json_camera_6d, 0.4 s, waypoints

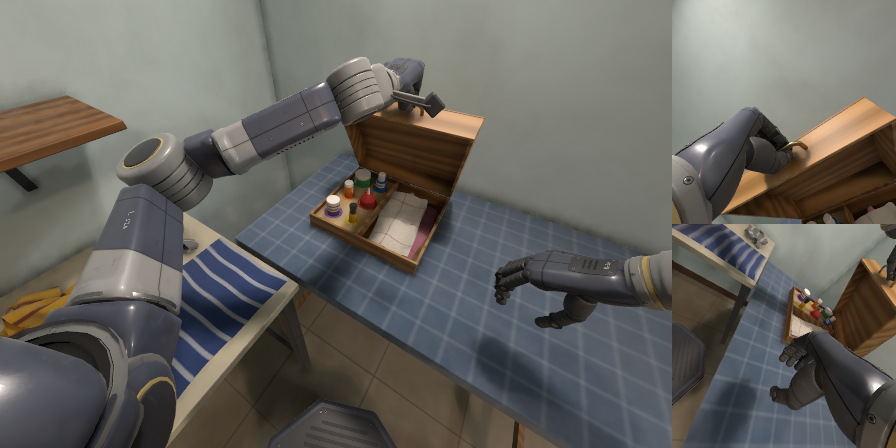R 302 136 383, 0 70 72, -69 -52 51, 41, tips 15 19 124, 21 75 125, 4 75 125, -13 75 122, -27 78 109. L 164 -260 516, 38 11 92, -41 91 6, 0, tips 14 -40 124, 18 -49 125, 4 -46 123, -12 -50 120, -29 -52 110. Base. Head 11 46. Camera 533, 0 -70 -72
{"right": {"position": [0.302, 0.136, 0.383], "rotation": [-0.725, 0.493, -0.481, -0.689, -0.519, 0.506], "gripper": 0.041, "thumb": [0.015, 0.019, 0.124], "index": [0.021, 0.075, 0.125], "middle": [0.004, 0.075, 0.125], "ring": [-0.013, 0.075, 0.122], "little": [-0.027, 0.078, 0.109]}, "left": {"position": [0.164, -0.260, 0.516], "rotation": [0.831, 0.399, -0.388, -0.409, 0.910, 0.059], "gripper": 0.000, "thumb": [0.014, -0.040, 0.124], "index": [0.018, -0.049, 0.125], "middle": [0.004, -0.046, 0.123], "ring": [-0.012, -0.050, 0.120], "little": [-0.029, -0.052, 0.110]}, "base": [0.000, 0.000, 0.000], "head": [0.199, 0.800]}

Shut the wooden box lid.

{"right": {"position": [0.301, 0.136, 0.383], "rotation": [-0.724, 0.491, -0.485, -0.690, -0.519, 0.504], "gripper": 0.041, "thumb": [0.015, 0.019, 0.124], "index": [0.021, 0.075, 0.125], "middle": [0.004, 0.075, 0.125], "ring": [-0.013, 0.075, 0.122], "little": [-0.027, 0.078, 0.109]}, "left": {"position": [0.154, -0.245, 0.512], "rotation": [0.835, 0.385, -0.393, -0.401, 0.915, 0.044], "gripper": 0.000, "thumb": [0.018, -0.068, 0.111], "index": [0.019, -0.033, 0.118], "middle": [0.004, -0.044, 0.121], "ring": [-0.012, -0.052, 0.121], "little": [-0.025, -0.046, 0.108]}, "base": [0.000, 0.000, 0.000], "head": [0.205, 0.800]}
